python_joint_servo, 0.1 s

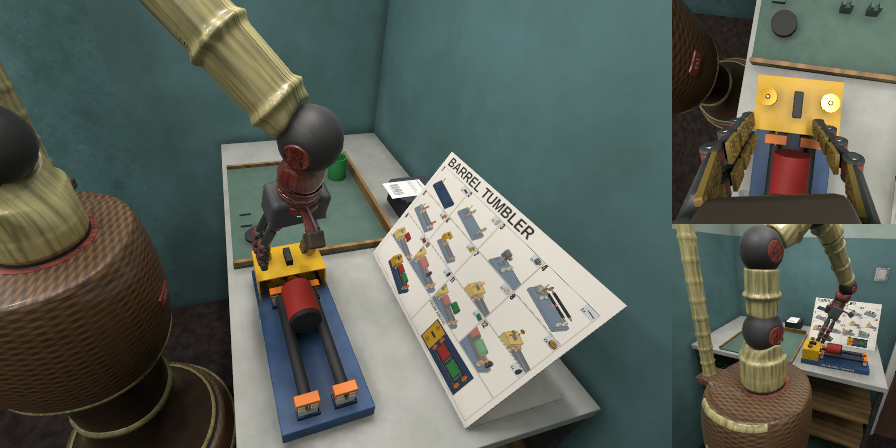R joints 21 0 48 88 17 60 -137, 473 -98 153, -14 32 -94, 96 28 -5, 71. Torso joints 268. Base. Camera 461 -590 604, 17 77 -62, 98 -18 4
arm.servo_j([0.372, -0.004, 0.840, 1.530, 0.290, 1.045, -2.399])
arm.gripper.move(0.071)
torso.move(0.268)
base.move(0.000, 0.000, 0.000)

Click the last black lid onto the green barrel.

arm.servo_j([0.226, -0.091, 0.859, 1.616, 0.213, 0.967, -2.323])
